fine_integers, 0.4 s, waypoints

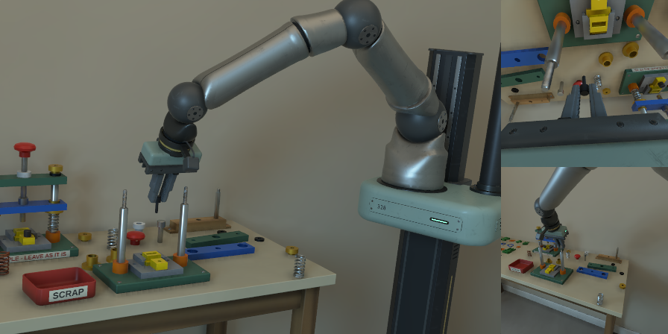R 580 -312 951, -15 -40 -90, 94 -35 0, 13. Base. Camera 1640 654 1304, -80 -56 -19, -59 80 9
58045,-31183,95105,23383,16182,-5271,1337,0,0,0

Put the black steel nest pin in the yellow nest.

63155,-25591,90792,23422,16187,-5158,0,-24,-35,7
